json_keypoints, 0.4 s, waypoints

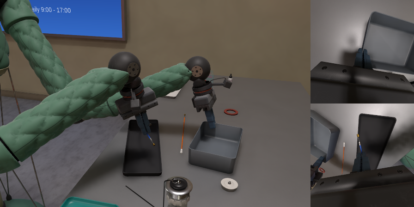R 768 38 921, 22 18 -96, -71 -65 -28, 3. L 943 243 872, 34 -3 -94, -4 -100 1, 2. Camera 1047 -639 1323, -32 86 -40, 94 35 1
{"right": {"points": [741.7, 17.1, 1036.0, 776.2, 45.8, 924.1, 760.1, 30.9, 917.7]}, "left": {"points": [902.6, 246.3, 985.3, 942.8, 231.8, 872.6, 943.7, 254.2, 872.2]}}

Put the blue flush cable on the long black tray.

{"right": {"points": [738.7, -5.0, 979.2, 769.3, 25.8, 866.9, 756.3, 11.6, 861.3]}, "left": {"points": [902.8, 244.8, 984.5, 943.1, 233.3, 871.6, 943.9, 253.3, 871.7]}}
